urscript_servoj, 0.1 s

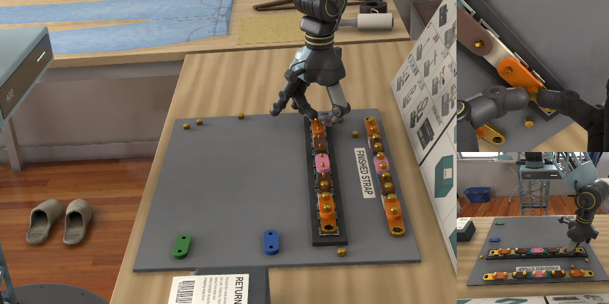R joints 13 58 39 92 -42 47 -93, 754 168 800, -5 5 -100, -71 70 7, 8, tips 0 -17 156, 30 103 173, 0 14 158, -30 95 176. Torso joints 497. Camera 714 -1305 1512, -10 88 -47, 99 6 -9
servoj([0.2348, 1.0186, 0.6757, 1.6123, -0.7297, 0.8183, -1.6262])
rq_move(242)
set_thumb([0.000, -0.017, 0.156])
set_index([0.030, 0.103, 0.173])
set_middle([0.000, 0.014, 0.158])
set_ring([-0.030, 0.095, 0.176])
set_torso([0.497])

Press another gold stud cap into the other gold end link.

servoj([0.2267, 1.0402, 0.6658, 1.6038, -0.7354, 0.8101, -1.6251])
rq_move(255)
set_thumb([0.000, -0.003, 0.149])
set_index([0.030, 0.108, 0.170])
set_middle([0.000, -0.010, 0.145])
set_torso([0.495])
